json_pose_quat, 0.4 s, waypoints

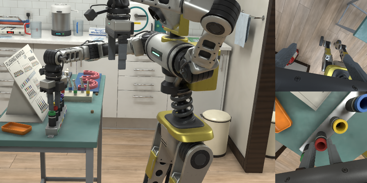R 485 -169 95, 0 0 -100, -75 -66 0, 26. L 338 272 389, 0 0 -100, 0 -100 0, 110. Base. Camera 595 1270 626, -30 -91 -30, -95 30 5
{"right": {"position": [0.485, -0.169, 0.095], "rotation": [0.001, 0.910, -0.414, 0.000], "gripper": 0.026}, "left": {"position": [0.338, 0.272, 0.389], "rotation": [0.000, -1.000, -0.001, 0.000], "gripper": 0.110}, "base": [0.000, 0.000, 0.000]}

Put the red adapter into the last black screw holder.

{"right": {"position": [0.485, -0.169, 0.092], "rotation": [0.001, 0.910, -0.414, 0.001], "gripper": 0.039}}
